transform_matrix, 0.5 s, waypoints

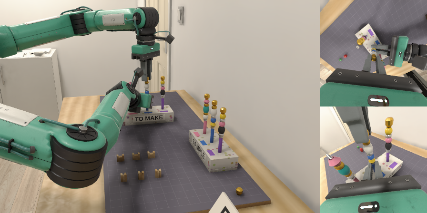R 652 141 85, 51 76 -41, 83 -56 -1, 8. L 653 143 182, 0 0 -100, -70 -71 0, 14. Base. Camera 497 -869 450, 19 92 -35, 98 -20 0
right matrix: 0.231 0.829 0.509 0.652 0.334 -0.559 0.759 0.141 0.914 -0.006 -0.406 0.085; gripper: 0.008
left matrix: 0.711 -0.703 0.001 0.653 -0.703 -0.711 0.001 0.143 0.000 -0.001 -1.000 0.182; gripper: 0.014
base: 0.000 0.000 0.000

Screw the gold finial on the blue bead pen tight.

right matrix: 0.232 0.828 0.510 0.652 0.329 -0.560 0.760 0.140 0.915 -0.009 -0.403 0.084; gripper: 0.000
left matrix: 0.999 -0.052 0.000 0.653 -0.052 -0.999 0.002 0.143 -0.001 -0.002 -1.000 0.184; gripper: 0.029
